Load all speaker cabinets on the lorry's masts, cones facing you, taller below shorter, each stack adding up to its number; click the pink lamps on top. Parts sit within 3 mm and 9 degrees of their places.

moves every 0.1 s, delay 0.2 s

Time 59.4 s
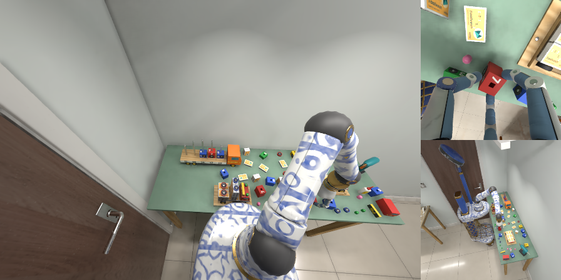C549 R631687311500600500597500477044t500472646i528514647m472515647e574565313

hold
R500496500
R499490500i484496494
R495476502500499500500
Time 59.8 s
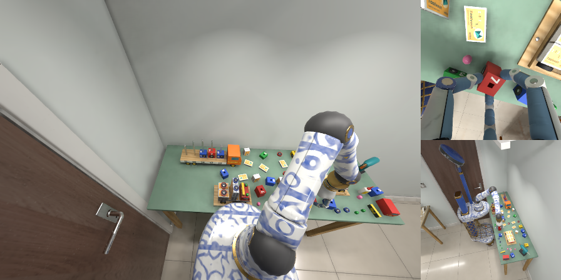C549 R631687311500600500597500477040t500476644i527512646m473512646e575565312

R489462504500497500500
R475450510500493500500
R460444516500488501500e450464479
R447442521500484501500i484496495
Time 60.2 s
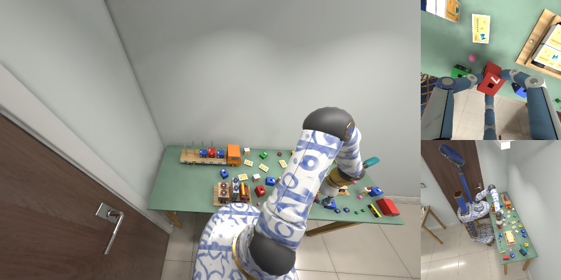C549 R628678312501600500598499479040t500476644i527512645m472512646e569559310

R439441524499482501500
R436441525499482501500
R435443525499481501500
R436450525499481501500
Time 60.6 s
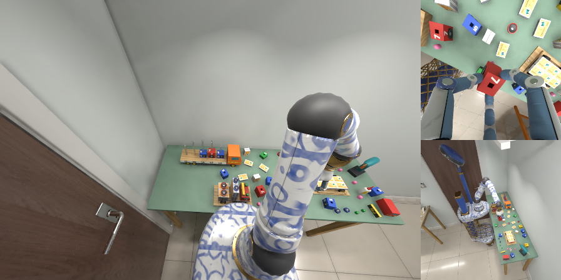C549 R608654320500600501600500500040t500476644i527512645m472512646e546543296

R436458525499481501500m516496494
R436473525500481501500m517497494
R436487525500481501500i483497494m518497494
R435495525500481501500m518498494
